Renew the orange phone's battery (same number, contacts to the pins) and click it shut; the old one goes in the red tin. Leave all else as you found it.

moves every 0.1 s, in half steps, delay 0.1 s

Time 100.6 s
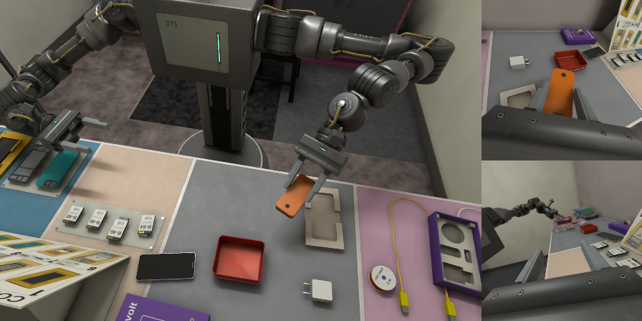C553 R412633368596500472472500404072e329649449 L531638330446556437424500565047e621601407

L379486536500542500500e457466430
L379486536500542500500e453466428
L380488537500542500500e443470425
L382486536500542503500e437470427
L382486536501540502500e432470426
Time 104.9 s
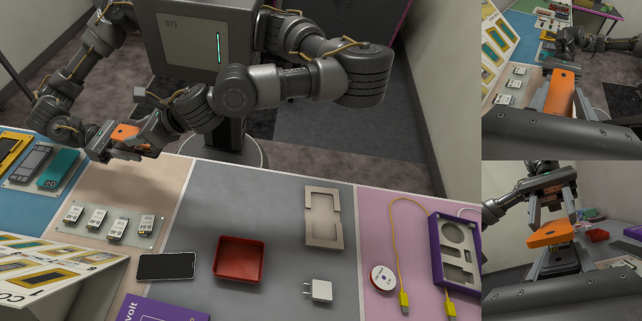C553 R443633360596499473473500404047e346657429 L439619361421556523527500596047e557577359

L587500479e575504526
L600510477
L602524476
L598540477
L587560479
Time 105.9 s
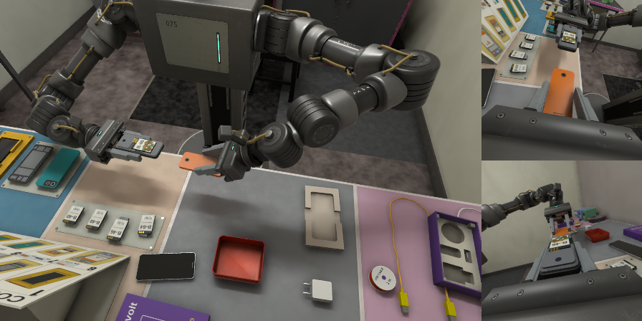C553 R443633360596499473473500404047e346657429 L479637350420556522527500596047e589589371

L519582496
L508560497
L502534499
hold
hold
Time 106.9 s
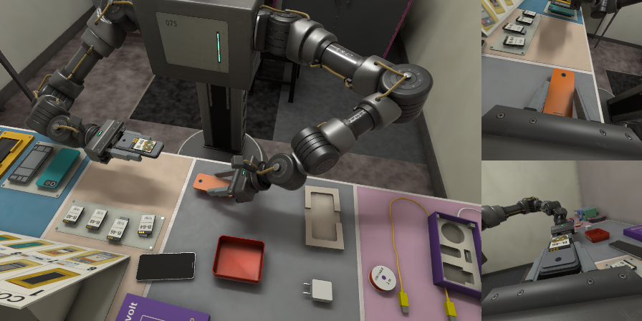C553 R443633360596499473473500404047e346657429 L483658349420556522527500596047e590598370

L500528500501498502511
L501514502
hold
hold
L500496500
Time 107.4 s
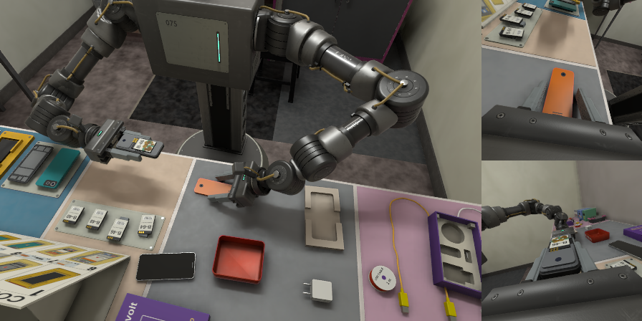C553 R443633360596499473473500404047e346657429 L484663349420555521526500597058e590602370

L500474500
L497444500
L490416503499500498500e502454506
L479402506498502497490e491446502
L463400510498502494500e478442494
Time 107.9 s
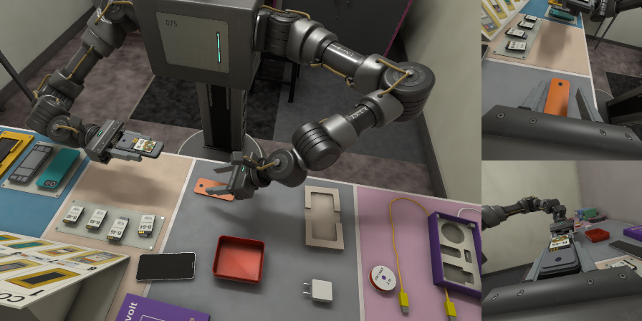C553 R443633360596499473473500404047e346657429 L482651349420556521526500597058e591597371

L448406514500500493500e466440488
L435414517498500491500
L425422517497500490500
L416436521497502490500
R498500501 L408448521497502490500
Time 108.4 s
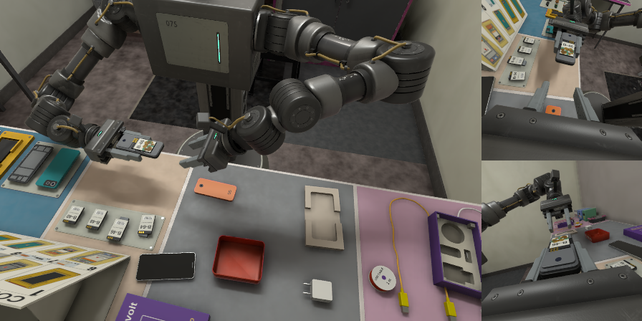C553 R443633360596499473473500404047e346657429 L467629353424562521526500596048e581582367

L402466523497500490500
L404482525497500490500
L418496521498500491500e412468483
L441502515498500494500
L468502507
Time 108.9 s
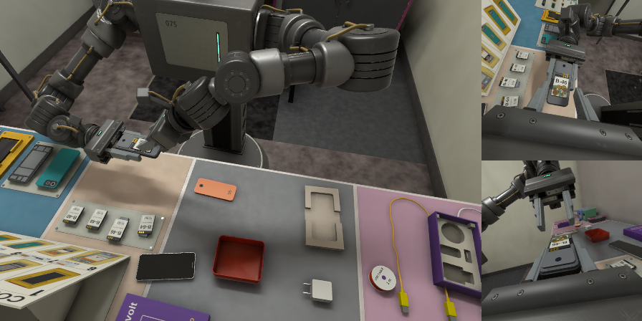C553 R443633360596499473473500404047e346657429 L445623359431569520527499596048e558571361

L490502503500500500500
hold
L503500500
hold
hold
L494512502
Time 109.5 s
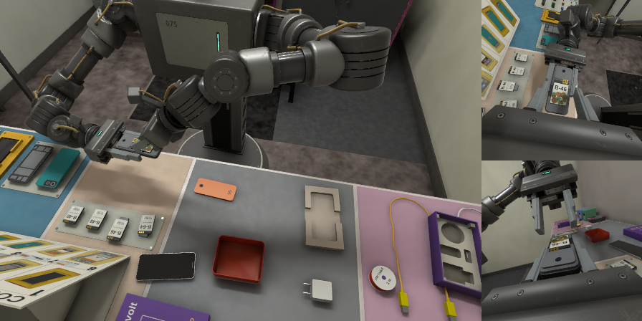C553 R443633360596499473473500404047e346657429 L442623360431570520527500596048e553570361

L488524504
L490528503
L494522502
hold
hold
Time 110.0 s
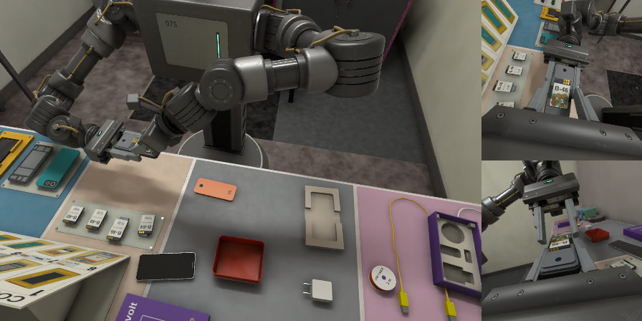C553 R443633360596499473473500404047e346657429 L440628360431570520527499596048e551572359

L501500502
L500500500499500498479
hold
L500498500500500500500
hold
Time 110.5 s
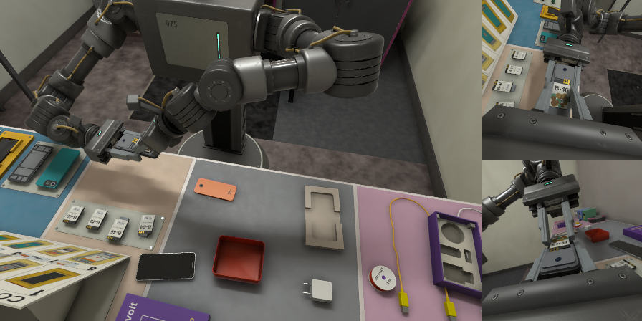C553 R443633360596499473473500404047e346657429 L440628360431570519527500596033e551572359

hold
L500500500500500500493
L500490500
L500470500500500500504
L505456494500496500500
L514452485500492503500
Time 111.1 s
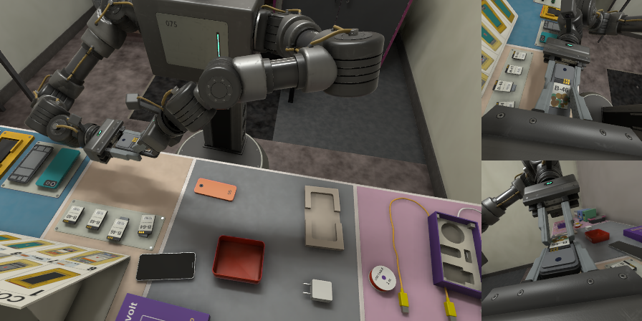C553 R443632360596498473473500404047e346657429 L441627360432571520527499596032e551571360

L530472467500482500500
L546488448500472500500
L558500434500464500500
L563506430500460500500
L561512431500460500500e549504515
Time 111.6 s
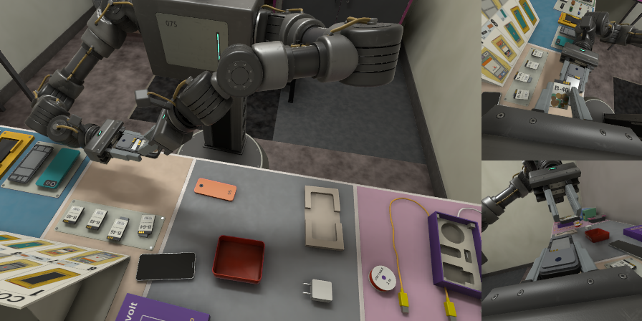C553 R443633360596499473473500404047e346657429 L449620350429570507509500600033e560569363

L561518431500460500500
L561522431500460500500
L562526433500460500500
L563528435499460498500
L563530435499460498500
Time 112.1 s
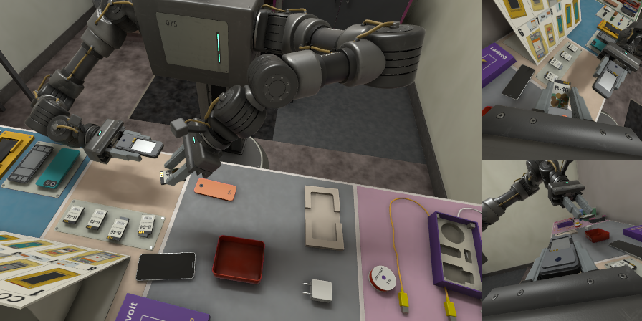C553 R443633360596499473473500404047e346657429 L464625332430570482474499597033e572572366

L563530435500460500500
L565530433500460500500e523514508
L565528433500460500500e518510507
L565528433499460498500e514510505
L563530435499460498500e510514500
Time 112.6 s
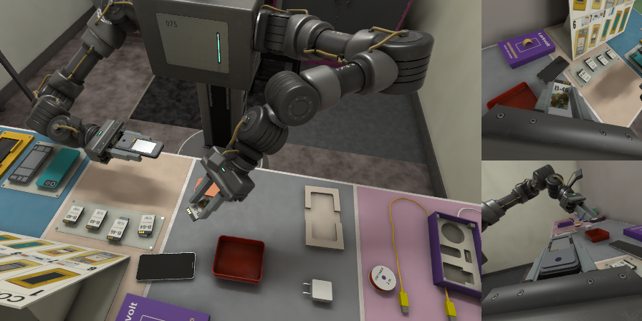C553 R443633360596499473473500404047e346657429 L480632315441570459443499582033e578576368

L565530436499460498500e506514498
L561534441498460501500e502514496
L553544450498460501500
L536548465500466500500
L520544480499472498500
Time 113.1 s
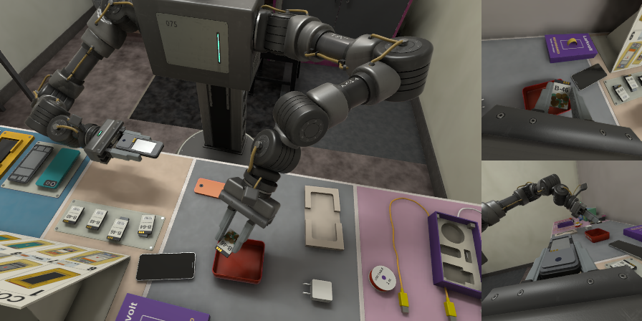C553 R443633360596499473473500404047e346657429 L495641300458569441418500557033e579580367

L510532493499482498500
L503516500500492500500
hold
hold
hold
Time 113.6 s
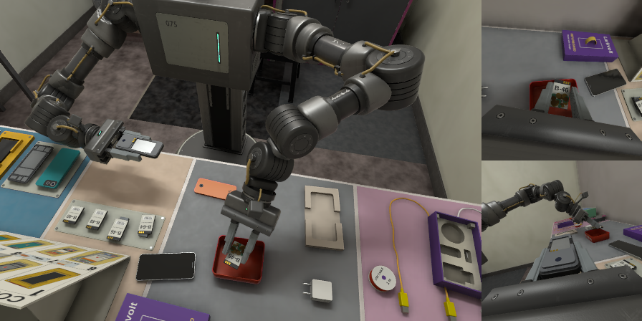C553 R443633360596499473473500404047e346657429 L498648297467570436411500545033e577583365

L500520500
L502542499
L502558499
L503558498
L501546502
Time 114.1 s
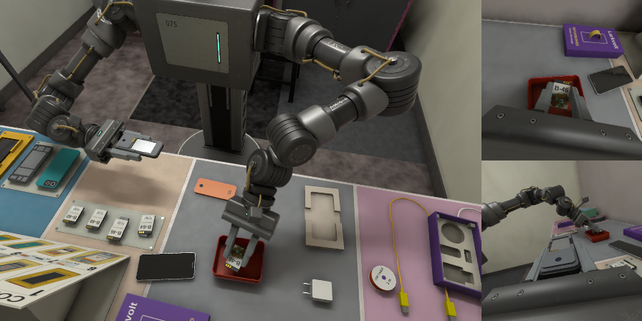C553 R443633360596499473473500404047e346657429 L498655297467570436411500545033e577587363

L501528502500500500510
L500512503500500500507
hold
hold
L500496500
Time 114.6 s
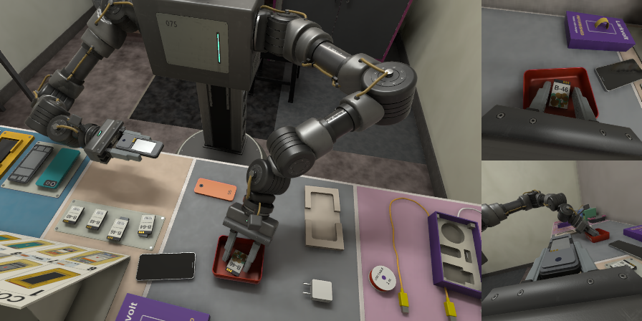C553 R443633360596499473473500404047e346657429 L499662297467570436411500545043e577592363

L500474500e497478502
L498446501
L492420503
L480408507502498499508
L452426516506494498500
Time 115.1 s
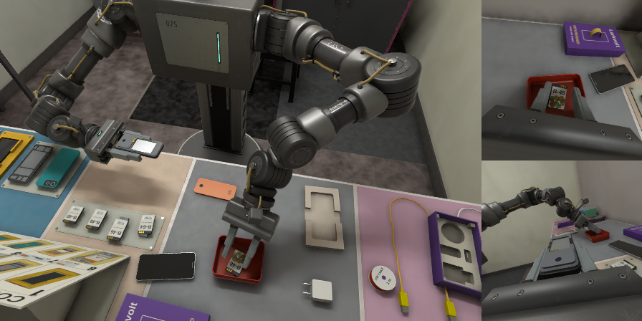C553 R443633360596499473473500404047e346657429 L498652297467569436411500546040e577585364

L425454527509492496500e416442481
L404480532511490494500e394452475
L396492535512490496500e382462476
L398498537512490496500e380474480
L400500537512490496500e379476489
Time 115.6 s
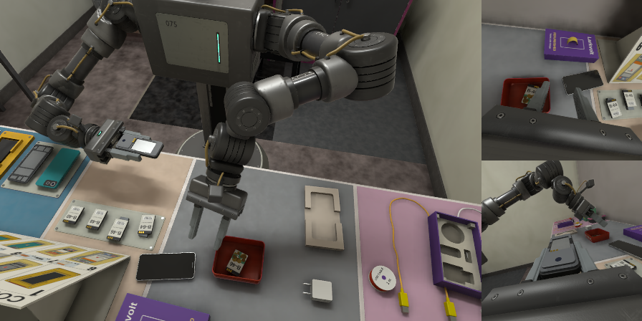C553 R443633360596499473473500404047e346657429 L480642304473575439408499540048e556573360

L398500537510490497500e376480495
L398500537510490497500
L398500537512490496500
L399500536512490496500
L398498537512490496500
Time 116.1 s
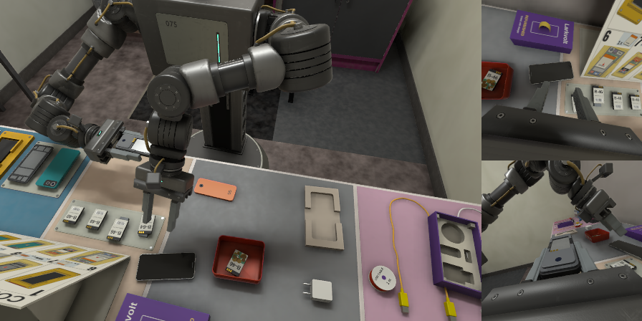C553 R443633360596499473473500404047e346657429 L454642313481582445405499531048e525569360

L399502536512490496500
L406520531512490496500e382512533
L417538523512488496500e387516540
L446548508509490496500e416526528
L476544498506494498500e456528511
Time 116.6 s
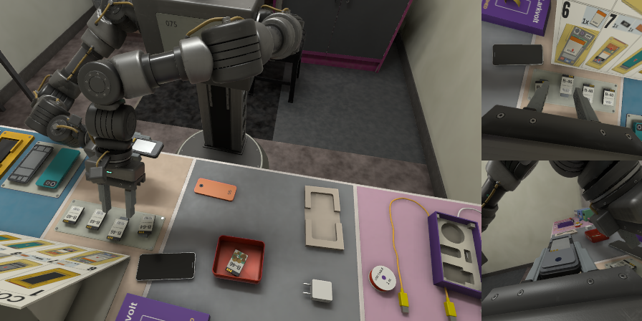C553 R443633360596499473473500404047e346657429 L430645322489588453402499522048e495571367

L495530494504498499500
hold
hold
L500500503
hold
